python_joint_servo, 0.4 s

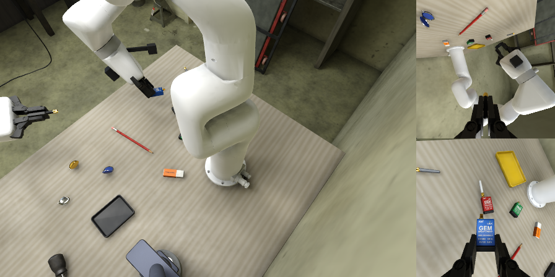R joints -20 12 25 125 -14 77 128, 398 -341 104, -51 -19 -84, -80 47 38, 29. L joints 11 33 10 101 71 90 32, 459 -58 212, -52 -84 -15, 81 -54 23, 6. Camera -101 -55 757, 31 -37 -88, -76 -65 0
right.servo_j([-0.343, 0.218, 0.430, 2.175, -0.236, 1.345, 2.236])
right.gripper.move(0.029)
left.servo_j([0.184, 0.584, 0.172, 1.766, 1.238, 1.564, 0.555])
left.gripper.move(0.006)

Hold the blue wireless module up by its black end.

right.servo_j([-0.477, 0.273, 0.503, 2.102, -0.032, 1.532, 1.567])
right.gripper.move(0.000)
left.gripper.move(0.000)
